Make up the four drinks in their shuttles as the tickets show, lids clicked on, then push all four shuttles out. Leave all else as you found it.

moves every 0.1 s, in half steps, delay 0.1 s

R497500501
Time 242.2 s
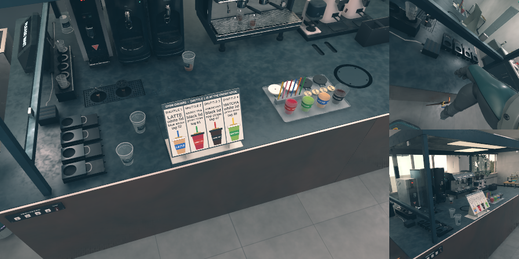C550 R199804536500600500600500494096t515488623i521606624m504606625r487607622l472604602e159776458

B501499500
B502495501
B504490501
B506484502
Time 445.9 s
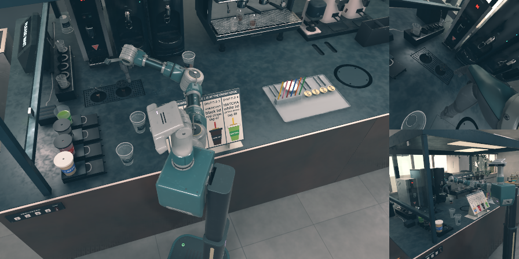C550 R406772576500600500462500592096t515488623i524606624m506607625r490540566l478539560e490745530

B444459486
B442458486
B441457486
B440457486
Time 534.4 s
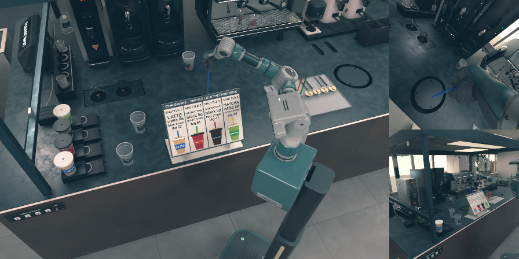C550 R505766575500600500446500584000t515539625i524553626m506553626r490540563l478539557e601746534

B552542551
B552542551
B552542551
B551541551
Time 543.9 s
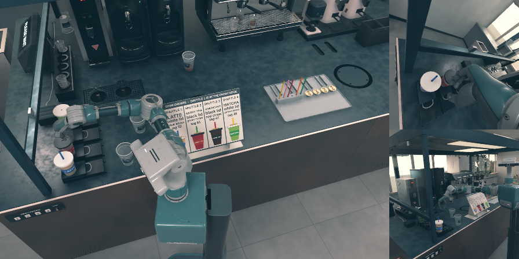C550 R346787476500600500411500545019t515530625i524563626m506564625r490540566l479539559e445753494

B499499498
B496496494
B493491488
R506498500 B489486481
B484482474
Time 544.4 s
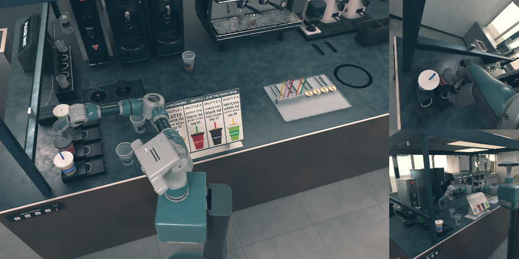C550 R349787480500600500412500547019t515530625i524563626m506564625r490540566l479539559e449753497

B480478468
B477474463
B474470457
B471467452
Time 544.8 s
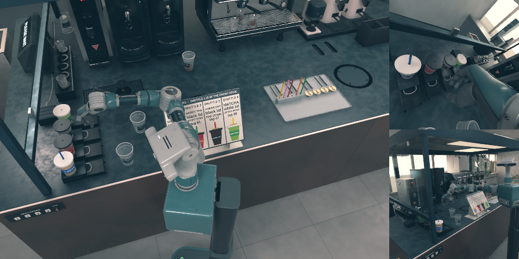C550 R368787502500600500416500555019t515530625i524563626m506564625r490540566l479539559e469753509

B468465448
B465462444
B463460440
B461458437
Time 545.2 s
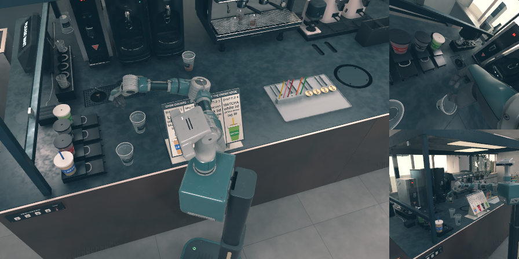C550 R404788534500600500426500567019t515530625i524563626m506564625r490540566l479539559e505753525

B459456435
B458455433
B457454432
B457454431
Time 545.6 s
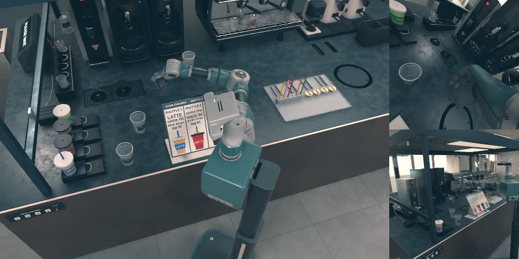C550 R456788566500600500441500580019t515530625i524563626m506564625r490540566l479539559e553753538

B457454432
B457455432
B458456434
B460457435
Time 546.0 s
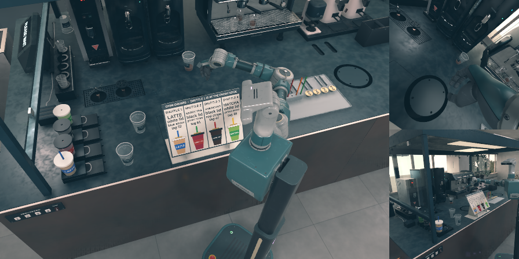C550 R524788590500600500461500592019t515530625i524563626m506564625r490540566l479539559e618753539

B462458438
B463460441
B466463446
B469466450
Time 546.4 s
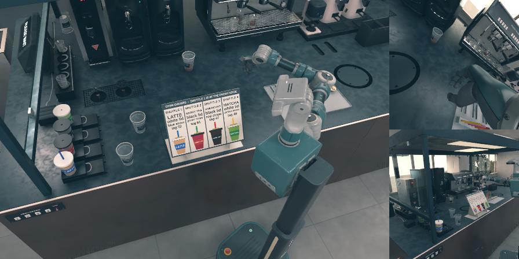C550 R574788597500600500476500597019t515530625i524563626m506564625r490540566l479539559e652753533

B472469454
B475472459
B479475464
B482479470
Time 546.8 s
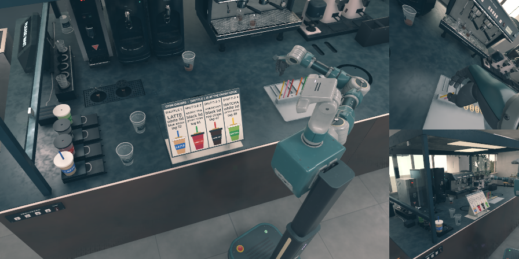C550 R622787595500600500492500600019t515530625i524563626m506564625r490540566l479539559e692753519

B486484477
B490489484
B494493490
hold
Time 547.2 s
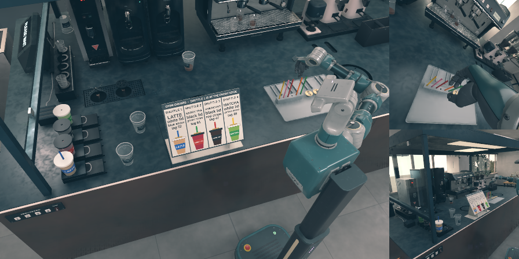C550 R641787593500600500498500600019t515530625i524563626m506564625r490540566l479539559e703753514

hold
hold
hold
hold
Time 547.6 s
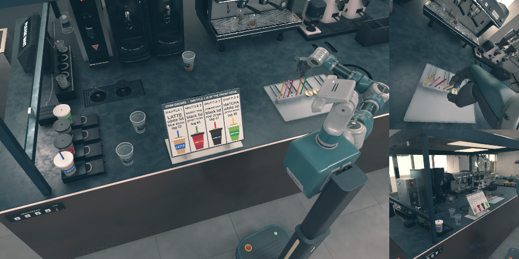C550 R643788593500600500499500600019t515530625i524563626m506564625r490540566l479539559e705753513

R516506510
R529518527
R542528542
R552532550502502501500
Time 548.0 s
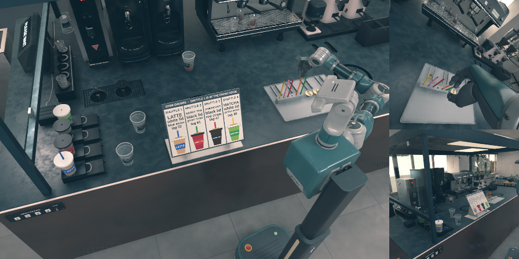C550 R646789596500600500499500600019t515530625i524563626m506564625r490540566l479539559e705754513

R557536554
R557536554
R552534550
R546532544
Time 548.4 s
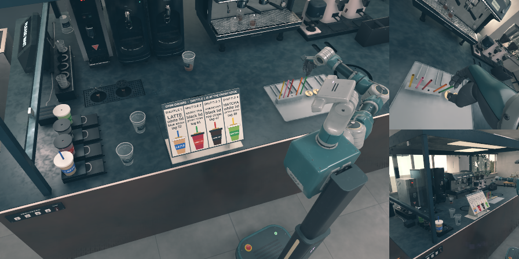C550 R658797608500600500499500600019t515530625i524563626m506564625r490540566l479539559e704756514

R533526533503502499500
R523520521
R515514512
R509510505
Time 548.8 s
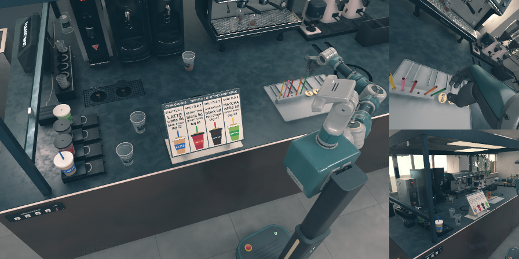C550 R666804616500600500500500600019t515530625i524563626m506564625r490540566l479539559e701758515

R502506501
hold
hold
hold
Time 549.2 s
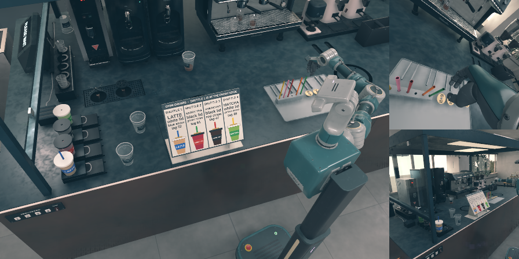C550 R668806618500600500500500600019t515530625i524563626m506564625r490540566l479539559e701759516

hold
hold
hold
R497496497
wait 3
R485514495
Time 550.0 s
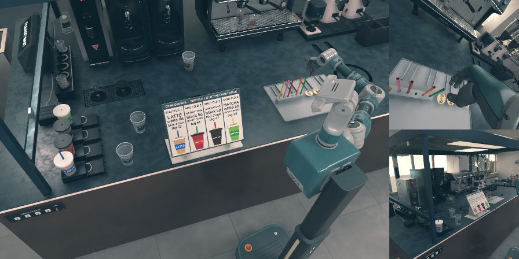C550 R667806618500600500500500600019t515530625i524563626m506564625r490540566l479539559e701759516

R474532495497500501500
R480546497e485512507
R492548497500500500500e493508502
R498538495e496512501
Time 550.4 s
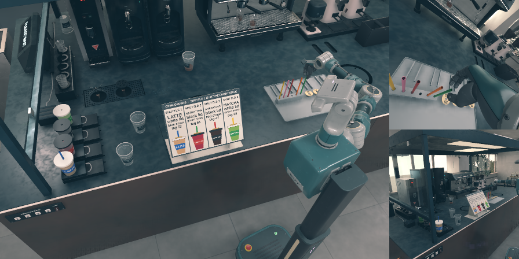C550 R664813618500600499500501600019t515530625i524563626m506564625r490540566l479539559e699760517

R500524494
R499510496
hold
hold
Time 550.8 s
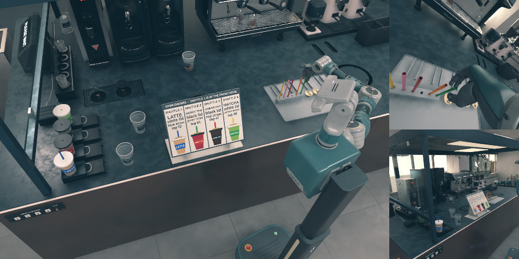C550 R664818617500600500500500600019t515530625i524563626m506564625r490540566l479539559e699762517

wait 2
Rt500506500i500494500m500495500
hold
Ri500493499m500495500
Rt500506499i500493499m500495500
